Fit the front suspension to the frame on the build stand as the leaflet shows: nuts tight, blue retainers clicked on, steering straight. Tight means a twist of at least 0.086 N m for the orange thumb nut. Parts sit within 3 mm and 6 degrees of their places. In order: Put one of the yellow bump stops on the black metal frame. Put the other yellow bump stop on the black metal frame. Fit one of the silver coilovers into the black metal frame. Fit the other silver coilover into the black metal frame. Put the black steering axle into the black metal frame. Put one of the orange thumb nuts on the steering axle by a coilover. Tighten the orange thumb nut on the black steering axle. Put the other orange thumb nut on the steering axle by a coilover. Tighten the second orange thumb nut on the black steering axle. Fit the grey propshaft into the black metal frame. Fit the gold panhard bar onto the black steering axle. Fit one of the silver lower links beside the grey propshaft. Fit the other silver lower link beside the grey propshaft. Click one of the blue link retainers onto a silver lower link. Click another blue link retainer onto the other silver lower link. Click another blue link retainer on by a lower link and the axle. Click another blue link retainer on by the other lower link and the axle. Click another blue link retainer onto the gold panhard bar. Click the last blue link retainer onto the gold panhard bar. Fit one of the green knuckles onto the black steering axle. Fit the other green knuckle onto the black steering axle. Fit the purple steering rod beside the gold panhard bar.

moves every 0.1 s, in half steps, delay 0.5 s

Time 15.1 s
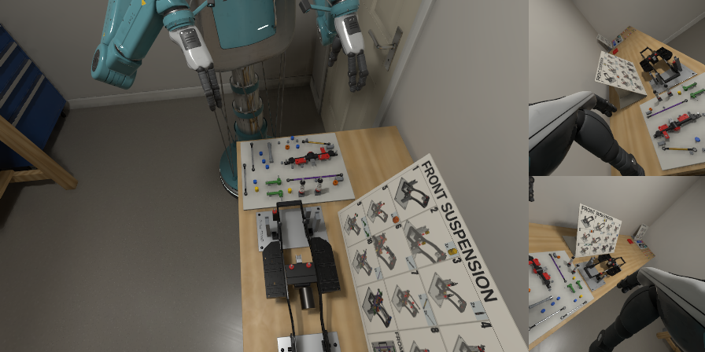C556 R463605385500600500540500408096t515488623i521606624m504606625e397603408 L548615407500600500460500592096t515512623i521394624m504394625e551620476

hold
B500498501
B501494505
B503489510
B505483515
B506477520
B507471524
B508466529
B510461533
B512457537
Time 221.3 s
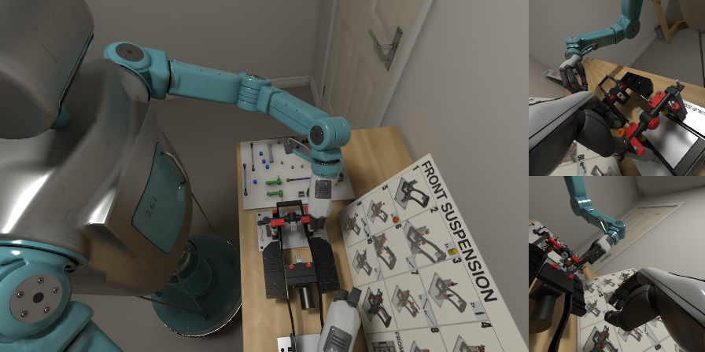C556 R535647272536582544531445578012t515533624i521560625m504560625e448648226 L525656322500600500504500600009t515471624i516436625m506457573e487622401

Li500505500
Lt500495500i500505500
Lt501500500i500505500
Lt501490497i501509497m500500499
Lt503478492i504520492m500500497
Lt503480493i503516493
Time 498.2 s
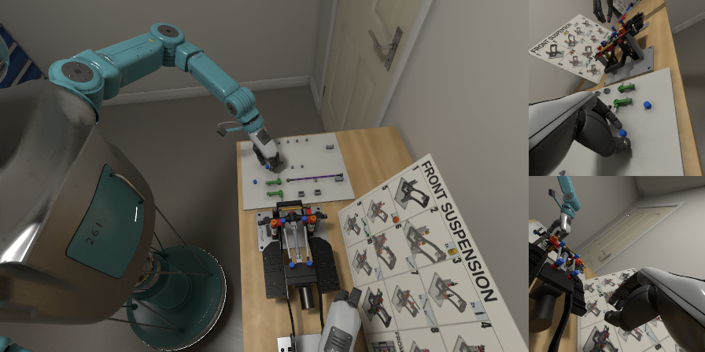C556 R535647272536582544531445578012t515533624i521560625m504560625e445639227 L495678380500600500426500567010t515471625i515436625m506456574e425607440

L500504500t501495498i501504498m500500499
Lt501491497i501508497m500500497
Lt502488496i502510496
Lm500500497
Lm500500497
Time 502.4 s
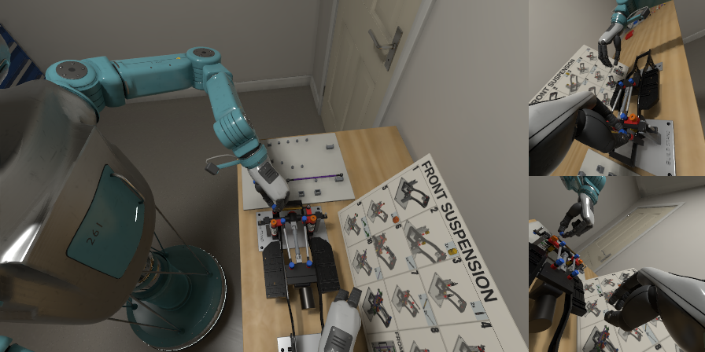C556 R535647272536582544531445578012t515533624i521560625m504560625e445639227 L501651329503600498423504564000t515464624i516442625m506455562e455611414

hold
hold
Lt503484495i503517493m500500501
L500504500t504476490i505525488
L500506500
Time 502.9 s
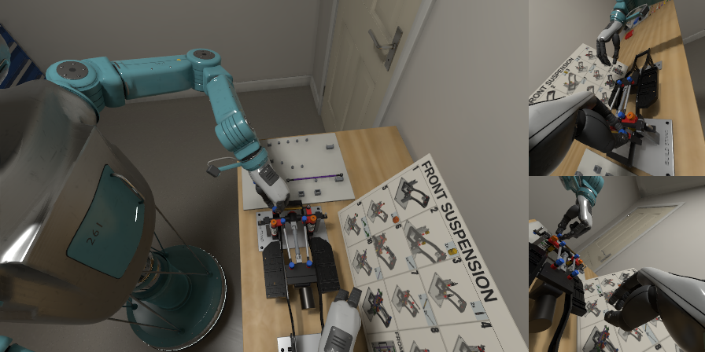C556 R535647272536582544531445578012t515533624i521560625m504560625e445639227 L501653329503600497423504564000t515464624i516442625m506455562e454612414

L500508500t504475489
L500510500t504475490
L500512500
L500514500
L500514500
hold
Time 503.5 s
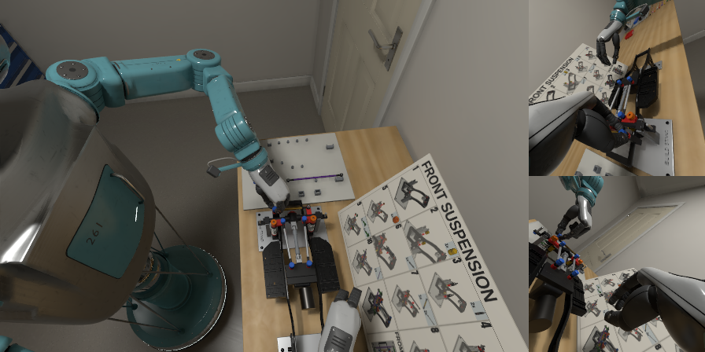C556 R535647272536582544531445578012t515533624i521560625m504560625e445639227 L501654329503600497423504564000t515463624i516443625m506455563e454612414

hold
L500508500
L500502500
L500500500
L500500500
hold
L500500500
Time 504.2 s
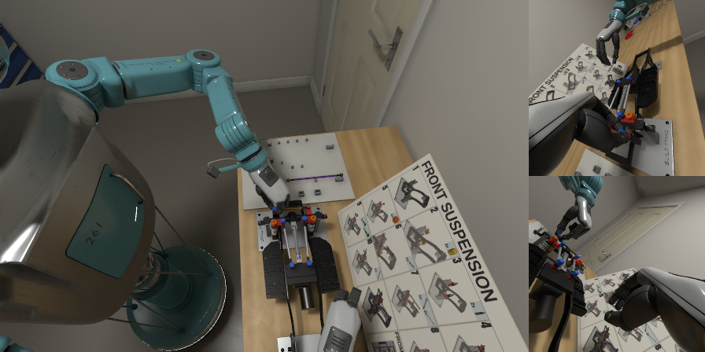C556 R535647272536582544531445578012t515533624i521560625m504560625e445639227 L501654329504600497423505564000t515463624i516443625m506455563e454613414

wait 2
Lt502487496i502513495
Lt500499500i500501500
Lt500501500i500499500
Lt500501500i500498500
Lt500502499i500498499
Lt501502500i500498500
Lt500503500i499498500
Lm500500501
Lm500501505
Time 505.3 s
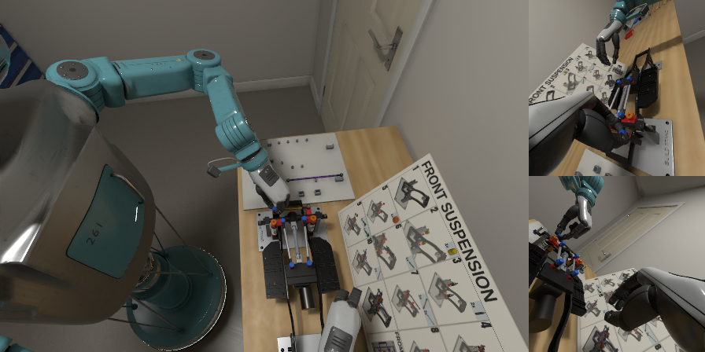C556 R535647272536582544531445578012t515533624i521560625m504560625e445639227 L501654329503600497423504564002t515465625i516441625m506455563e454612414

Lm500500505
L500496500m500500505
L500488500m500499504
L498476505m500500502
L494466511500502500500i500499500m500500502e499474512
L487468528500508500500m500500502
L477484550503512501500
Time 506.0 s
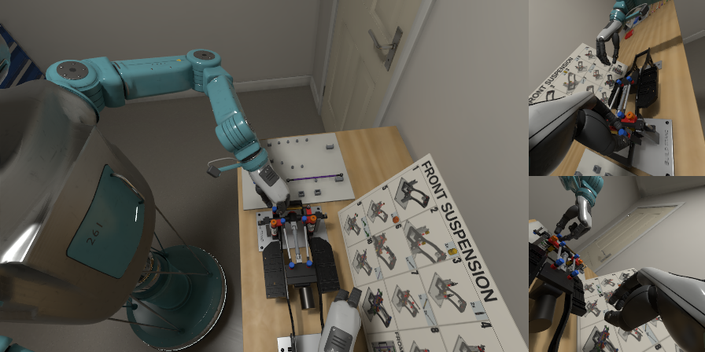C556 R535647272536582544531445578012t515533624i521560625m504560625e445639227 L501654329503600497423504564007t515469625i515438625m507456567e454612414

L470502572503514501500m500500502
L464516583501516502500
L462526589502516504500
L461536587502516504500m500501501
L466542578502516504500
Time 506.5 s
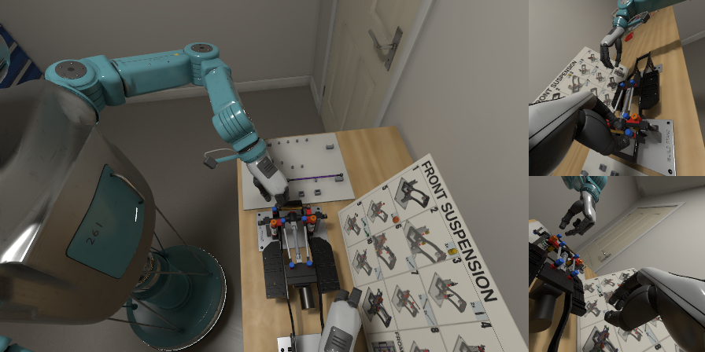C556 R535647271536582544531445578012t515533624i521560625m504560625e445639227 L500648332503600497425504566007t515469625i515438625m507455571e453608417

L472546566504514503500
L477548550503510501500m500500501
L485548534501508502500
L492542517
L499532507
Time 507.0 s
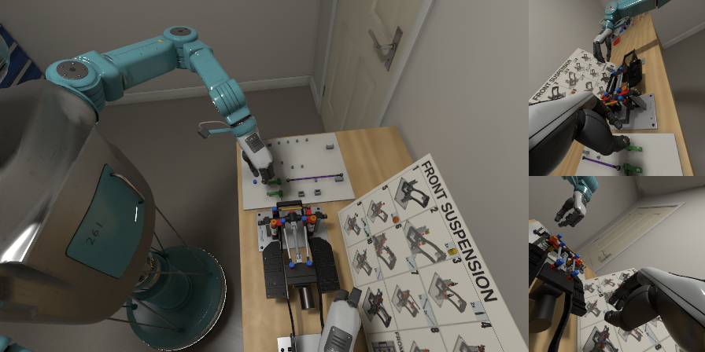C556 R535647272536582544531445578012t515533624i521560625m504560625e445639227 L491652353502600499435502576007t515469625i515437625m507456573e436605434

L500520500
L500508500
hold
L500500500
hold
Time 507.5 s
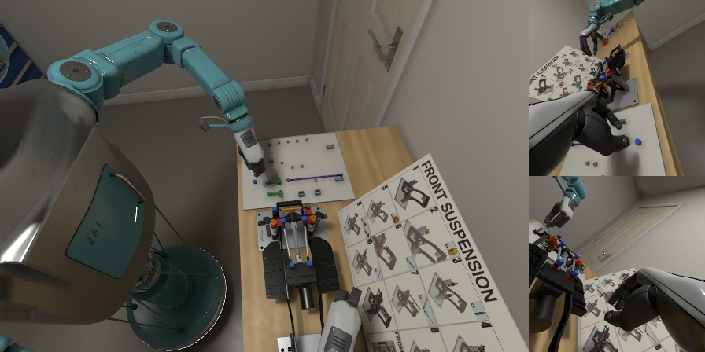C556 R535647272536582544531445578012t515533624i521560625m504560625e445639227 L485664365500600500442500581007t515469625i515437625m507456574e426605439

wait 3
L500520500t500503500i500498500
L500540500
L500546500t500502500
L502540499
L500530500
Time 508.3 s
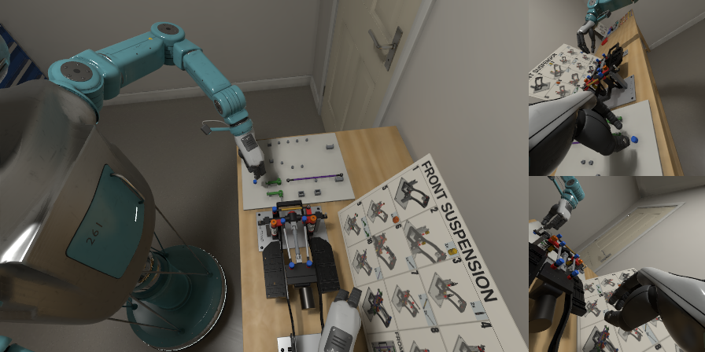C556 R535647272536582544531445578012t515533624i521560625m504560625e445639227 L485667365500600500441500581007t515469625i515437625m507456574e426606439

L500520500
L500510500
hold
hold
Lt500494500i500504500
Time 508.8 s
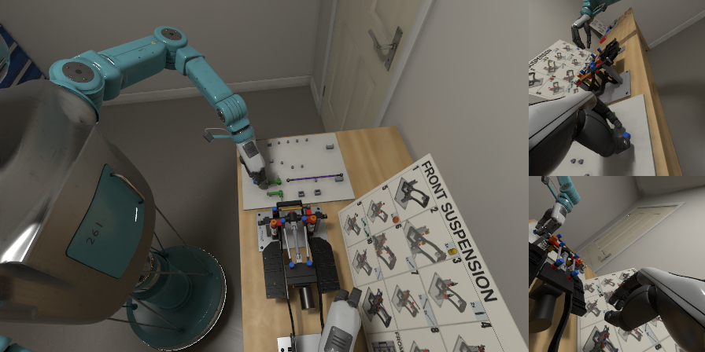C556 R535647272536582544531445578012t515533624i521560625m504560625e445639227 L485675365500600500441500581011t515471625i515436625m507456574e427609438

hold
Lt500493500i500504500
Lt500493499i500505500
Lt500494499
Lt500494499i500505500
Lt501497499i501503499
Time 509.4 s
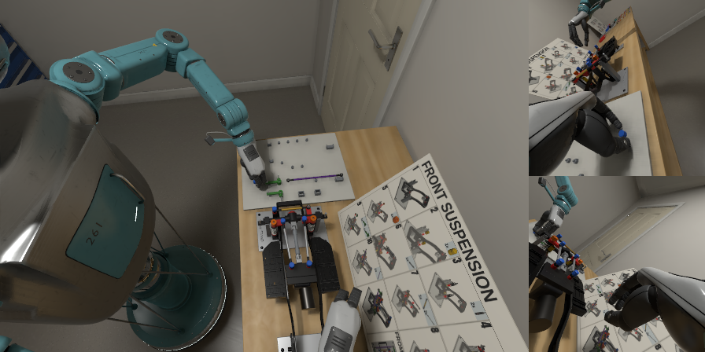C556 R535647272536582544531445578012t515533624i521560625m504560625e445639227 L485678365500600500441500581010t515471625i515436625m507456574e427610438

Lt501493498i501506498m500500498
Lt502489496i502510496m500500497
hold
Lt501489496i501511496m500500497
Lt501493498i501507498m500500497
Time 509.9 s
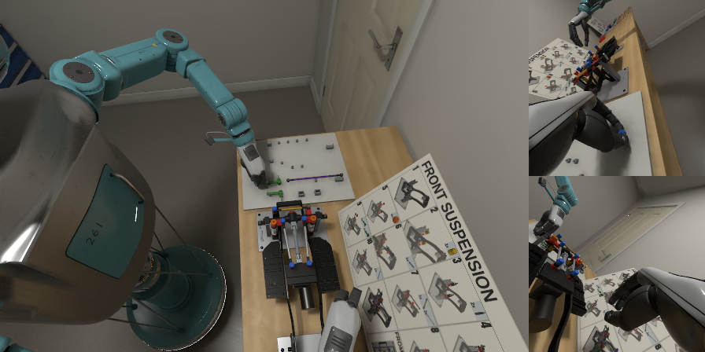C556 R535647272536582544531445578012t515533624i521560625m504560625e445639227 L485678365500600500441500581001t515464625i516441626m507456574e427610438

Lt500496499i500505499m500500497
Lm500500497
Lt501494498i501506498m500500497
Lt501492498i501507498m500500497
Lt501491497i501508497m500500497
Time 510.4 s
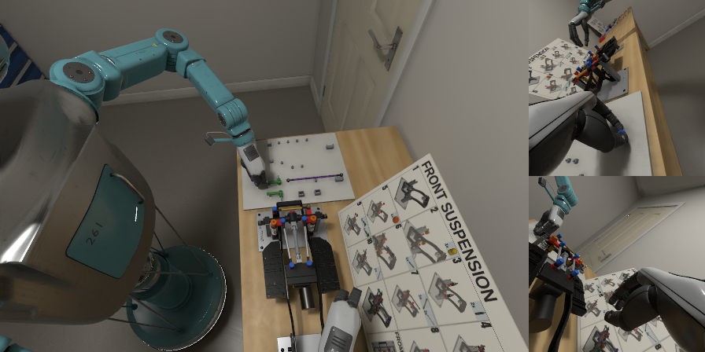C556 R535647272536582544531445578012t515533624i521560625m504560625e445639227 L485678365500600500441500581000t515463624i516442625m507456571e427611438

L500492500t501492498i501507498m500500497
L502474499t501491497i501508497e504484503
L513452490499498498500t501494499i501505499
L527440474499494498500t501495499m500500501
L545436459500492500500
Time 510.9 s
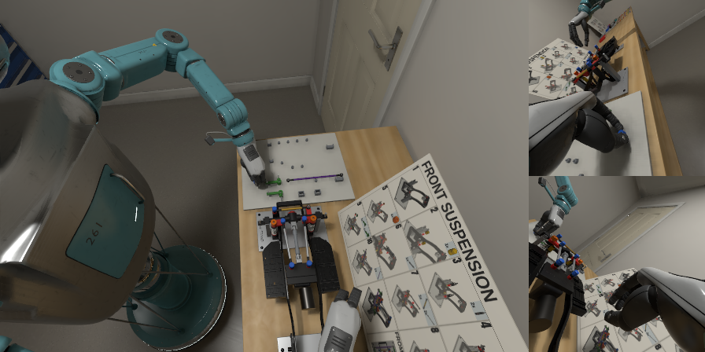C556 R535647272536582544531445578012t515533624i521560625m504560625e445639227 L485678365500600500441500581000t515464624i516442625m507456567e427610438

L557436447500490500500m500500502
L565438441497488499500
L568440437497488499500
L569446436499488498500
L570450434498486496500
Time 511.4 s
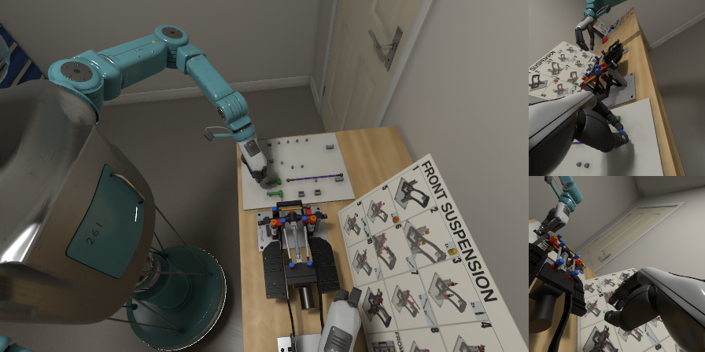C556 R535647272536582544531445578012t515533624i521560625m504560625e445639227 L488669363501600500440501580000t515464625i516441626m507456564e429608437

L570458434498486496500i501506498e564486434
L568464437499488498500t500493498i501507497
L559482448499490498500t500492498i501508497m500500499
L545502459498490496500t501491497i501508497m500500498
L527518474498492496500t501490497i501509497
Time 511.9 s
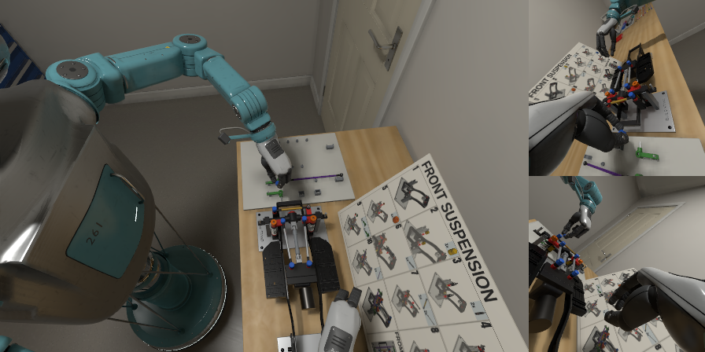C556 R535647272536582544531445578012t515533624i521560625m504560625e445639227 L505653347501600499432502573000t515464625i516441626m507456566e446608425

L512526488499496498500t501489496i501510496m500500498
L504522498t501493498i501507498
Lt501496499i501505499m499500500
Lm499500501
Lm500500502
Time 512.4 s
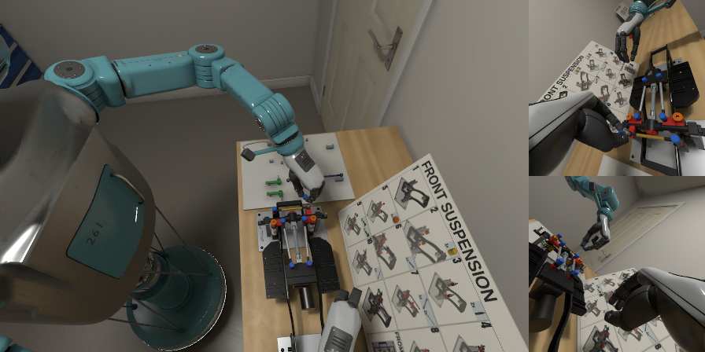C556 R535647271536582544531445578012t515533624i521560625m504560625e445639227 L521647332503600498425503566000t515464625i516442625m507456565e460606409

Lm500500502
hold
hold
hold
L500502500
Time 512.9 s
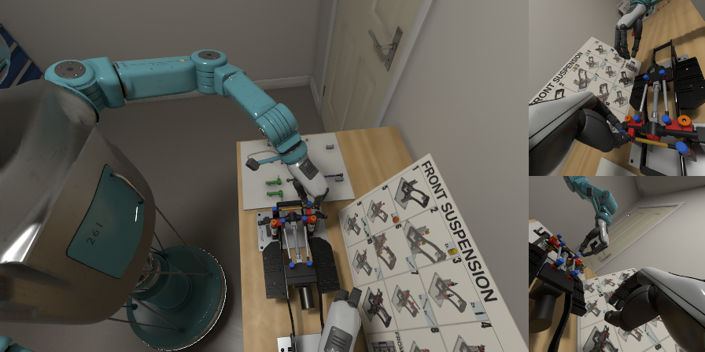C556 R535647272536582544531445578012t515533624i521560625m504560625e445639227 L523651331503600497424504564000t515464625i516442626m506456564e460608407

L500506500
L500508500498500501500
L500508500
L500508500
L500510500
L500508500
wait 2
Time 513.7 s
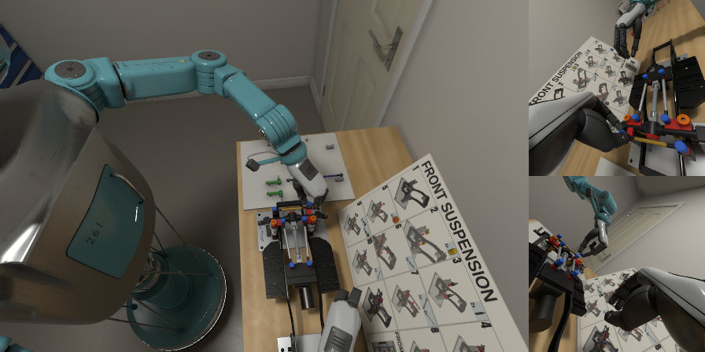C556 R535647272536582544531445578012t515533624i521560625m504560625e445639227 L523652331503600497424504564000t515464625i516442626m506456566e460609407

hold
L500502500t501491497i501508497m500500501
Lt501488496i502512496m500500499
L500506500m500500498
L500508500t501488496
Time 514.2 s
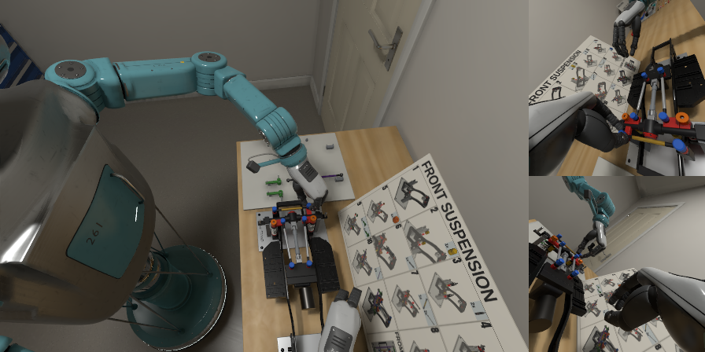C556 R535647272536582544531445578012t515533624i521560625m504560625e445639227 L523653331503600497424505564000t515464625i516442626m506456566e460610407

L500510500t501487496i502513495m500500498
L500512500t501484495i502515494
L500512500t502482493i503518492
L501514502t503479492i503519491
Lt503476490i503521490m500499499
Lt503477490i501518491
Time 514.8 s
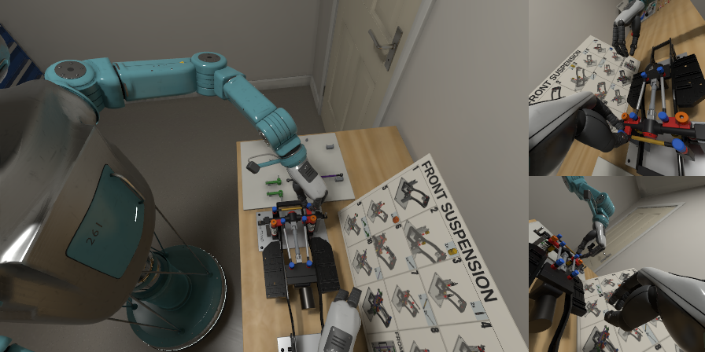C556 R535647272536582544531445578012t515533624i521560625m504560625e445639227 L523654331503600496424505564000t515463624i517443625m506456564e460610407

L506500499i500510495
L510494502
L511492504t503504502i498489505m500502512
L511490504i498492505
Li498493504
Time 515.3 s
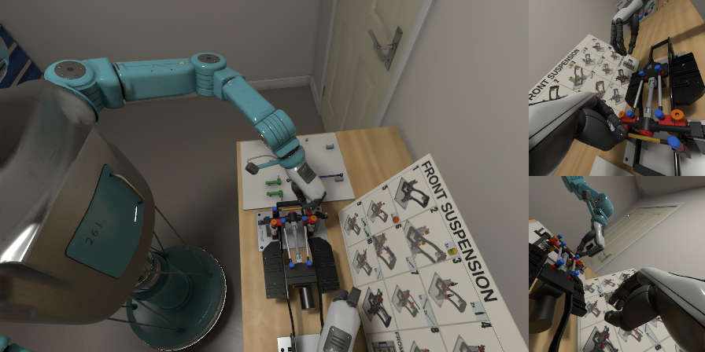C556 R535647272536582544531445578012t515533624i521560625m504560625e445639227 L521655331503600496424504564000t514458623i519455621m506455563e459611407

Li499496503
Lt503487497i501502499m500500499
Lt503478492i503514493m500500497
Lt503472488i504520488
Lt502476489i504520489m500500497
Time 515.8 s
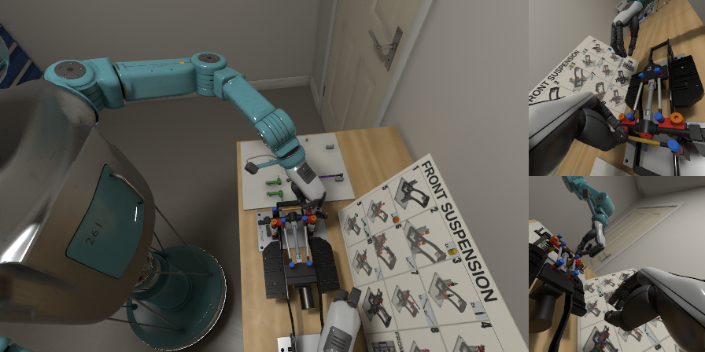C556 R535647271536582544531445578012t515533624i521560625m504560625e445639227 L521654330503600496424504565000t513462625i518454623m506457573e460610407

Lt501476489m500500497
L505504506m500500497
L505508506m500500497
L505510506m500500497
L506514508m500500497
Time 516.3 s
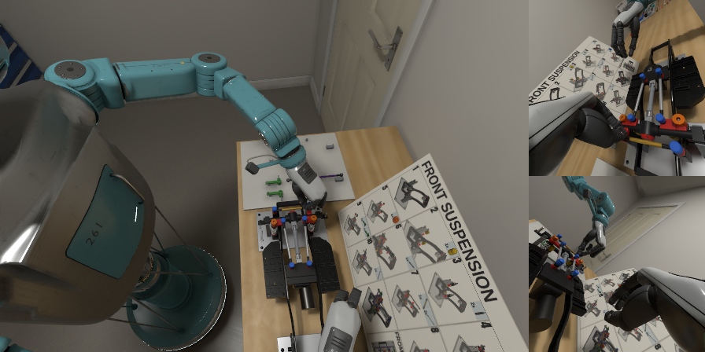C556 R535647271536582544531445578012t515533624i521560625m504560625e445639227 L522654330503600496424504565000t517457624i517451624m506457572e460610406

L506516508m500500497
L506520508m500500497
Lm500499498
L506520508m500499498
L506516508
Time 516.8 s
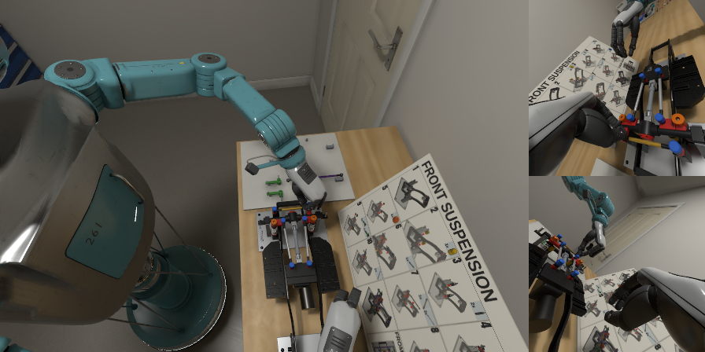C556 R535647271536582544531445578012t515533624i521560625m504560625e445639227 L522654330503600496424505565000t517457624i517451624m507456567e460610406

L506508508m500499499
L504494509t499480490i505524488
L503492507
L503492507
hold
